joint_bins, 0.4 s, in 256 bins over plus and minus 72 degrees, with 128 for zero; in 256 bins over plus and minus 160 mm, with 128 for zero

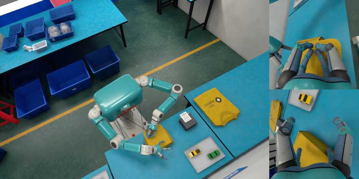R joints 72 8 -18 63 53 -78 163, 636 44 106, 31 64 -70, -41 -58 -71, 124, tips 0 -68 123, 68 0 123, 0 69 123, -68 0 123. L joints 79 54 -68 119 -111 38 -66, 465 10 106, 32 -74 -59, -91 -41 2, 11, tips 0 13 123, 12 0 123, 0 -12 123, -12 0 123. Torso joints 318. Base. Camera 819 -186 1522, -49 22 -84, 57 81 -12

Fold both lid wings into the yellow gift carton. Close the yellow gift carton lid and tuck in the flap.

128 128 128 128 128 128 128 249 128 128 128 128 128 128 128 128 128 128 128 128 141 121 133 101 184 148 104 45 128 129 128 129 128 128 128 127 128 125 128 128 128 128 128 128
